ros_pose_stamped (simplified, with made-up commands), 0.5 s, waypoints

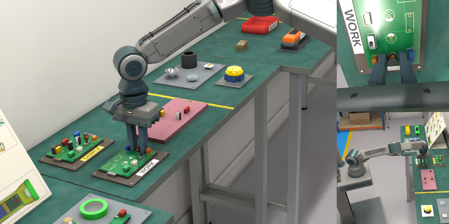R 679 -8 28, 1 -1 -100, 97 -26 1, 19. Camera 228 1155 700, 27 -86 -42, -96 -27 -7
pose: {position: {x: 0.6787, y: -0.0082, z: 0.0281}, orientation: {x: 0.794, y: 0.608, z: 0.000, w: 0.005}}
gripper: {position: 0.0195}

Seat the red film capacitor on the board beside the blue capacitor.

pose: {position: {x: 0.6770, y: -0.0150, z: 0.0568}, orientation: {x: 0.794, y: 0.608, z: 0.000, w: 0.005}}
gripper: {position: 0.0225}
